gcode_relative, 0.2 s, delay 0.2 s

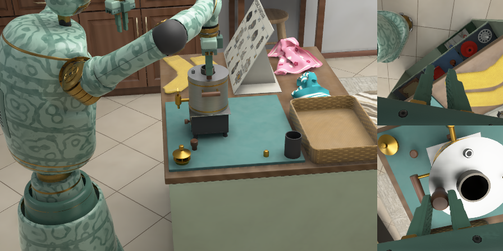R 518 -214 270, 0 1 -100, 38 92 1, 24. L 402 330 257, -1 0 -100, 95 32 -1, 19. Base. Camera -177 -1683 1024, 33 79 -51, 91 -41 -4

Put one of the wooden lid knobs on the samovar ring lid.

T1 G91 G1 X-0.4 Y0.1 Z-0.1 A-0.1 B0.1 C-7.6 S39.2
